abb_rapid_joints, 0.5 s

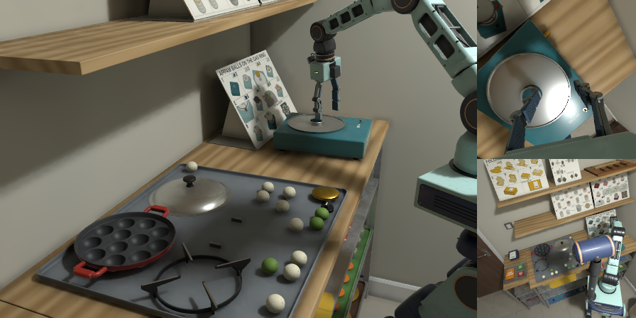R joints 9 43 6 72 -13 64 -4, 632 -101 110, 1 -14 -99, 9 -99 14, 83. Torso joints 352. Base. Camera -445 1084 595, 74 -55 -39, -60 -80 -2
MoveAbsJ [9.3,43.4,5.8,72.0,-13.5,64.1,-4.2], vmax, fine, tool0;
g_MoveTo 83.2;
Set_torso [352.2];
Set_base [0.0,0.0,0.0];

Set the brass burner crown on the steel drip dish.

MoveAbsJ [9.9,39.9,7.9,74.4,-14.4,65.0,-2.7], vmax, fine, tool0;
g_MoveTo 88.2;
